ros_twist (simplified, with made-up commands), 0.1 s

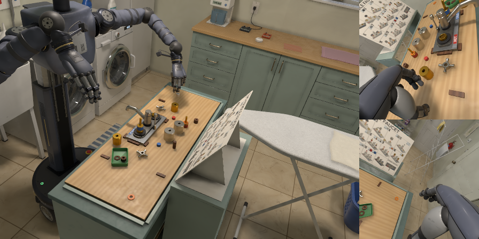R 529 -305 1259, 0 0 -100, 100 0 0, 96, tips 15 -12 123, 21 106 124, 4 106 125, -13 107 122, -28 104 102. L 456 389 957, 0 -1 -100, -77 64 0, 40, tips 15 -19 124, 24 -74 125, 6 -75 126, -10 -40 66, -21 -39 59. Base. Camera 1193 -857 1774, -39 72 -58, 83 55 12

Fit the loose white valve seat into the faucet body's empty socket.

right_twist: {linear: {x: 0.000, y: 0.000, z: 0.000}, angular: {x: 0.00, y: 0.00, z: 0.00}}
right_gripper: {position: 0.096}
right_thumb: {thumb_x: 0.000, thumb_y: 0.000, thumb_z: 0.000}
right_index: {index_x: 0.000, index_y: 0.000, index_z: 0.000}
right_middle: {middle_x: 0.000, middle_y: 0.000, middle_z: 0.000}
right_ring: {ring_x: 0.000, ring_y: 0.000, ring_z: 0.000}
right_little: {little_x: 0.000, little_y: 0.000, little_z: 0.000}
left_twist: {linear: {x: -0.038, y: 0.186, z: -0.103}, angular: {x: -0.02, y: -0.03, z: 0.11}}
left_gripper: {position: 0.041}
left_thumb: {thumb_x: 0.000, thumb_y: 0.000, thumb_z: 0.000}
left_index: {index_x: 0.000, index_y: 0.000, index_z: 0.000}
left_middle: {middle_x: 0.000, middle_y: 0.000, middle_z: 0.000}
left_ring: {ring_x: 0.000, ring_y: 0.000, ring_z: 0.000}
left_little: {little_x: 0.000, little_y: 0.000, little_z: 0.000}
cmd_vel: {linear: {x: 0.000, y: 0.000}, angular: {z: 0.00}}
